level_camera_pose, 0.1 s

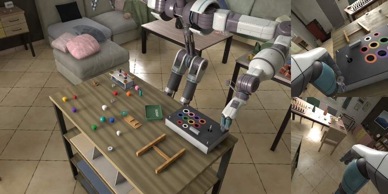R -309 550 1866, 1 100 0, -97 1 -25, 119, tips 21 -14 152, 30 130 154, 6 130 155. L 425 887 937, 0 100 -1, 62 0 79, 10, tips 21 -37 154, 23 -80 155, 9 -54 93. Base. Camera 1862, 0 60 80, 100 0 0
R423638717501600500403501475119t500500500i500500500m500500500 L606722484500600499562500579010t500500500i500500500m500500500 B500500500

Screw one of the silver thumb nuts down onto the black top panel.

R423637717 L606722484500600500562500578007t500500499i501505500m500500499
